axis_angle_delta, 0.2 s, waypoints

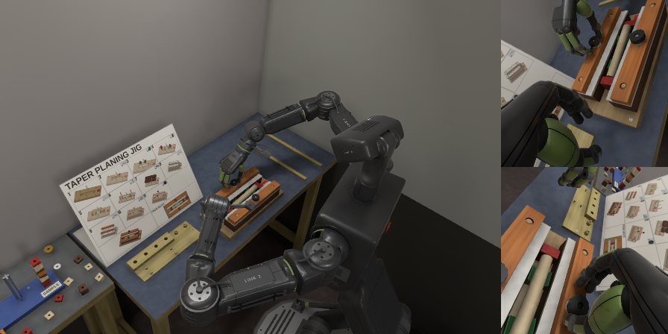R 501 -84 103, 0 0 -100, 33 94 0, 37, tips 18 17 125, 24 69 125, 6 69 125, -10 40 66, -22 39 60. L 422 124 138, 0 0 -100, -64 77 0, 37, tips 15 -21 124, 24 -72 126, 6 -73 125, -10 -40 66, -22 -39 59. Base. Camera -57 836 1204, 34 -64 -68, -85 -52 7

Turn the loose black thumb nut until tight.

right position: -1.0 1.3 0.0; rotation: 0.98 -0.18 -0.12 0.3; gripper: 2.4; thumb: 0.1 1.4 -0.2; index: 0.0 0.0 0.0; middle: 0.0 0.0 0.0; ring: 0.0 0.0 -0.1; little: 0.0 0.0 0.0
left position: 0.0 0.0 0.0; gripper: 3.7; thumb: 0.0 0.0 0.0; index: 0.0 0.0 0.0; middle: 0.0 0.0 0.0; ring: 0.0 0.0 0.0; little: 0.0 0.0 0.0
base: 0.0 0.0 0.0
